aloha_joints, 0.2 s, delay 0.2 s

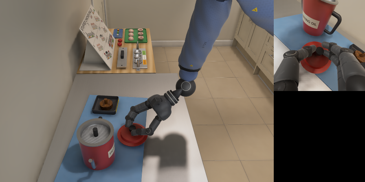R joints 126 8 135 130 72 -41 -159, 714 -494 64, 83 3 -55, 20 -95 25, 18, tips 0 -21 176, 15 16 177, -15 22 178. Torso joints 599. Camera 891 100 730, -25 -75 -61, -95 31 0
[2.199, 0.139, 2.355, 2.273, 1.253, -0.713, -2.771, 0.12, 0.000, -0.021, 0.176, 0.015, 0.016, 0.177, -0.015, 0.022, 0.178, 0.599]

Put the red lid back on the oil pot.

[2.294, 0.098, 2.288, 2.287, 1.253, -0.597, -2.737, 0.02, 0.000, -0.016, 0.174, 0.015, 0.016, 0.177, -0.015, 0.014, 0.176, 0.598]
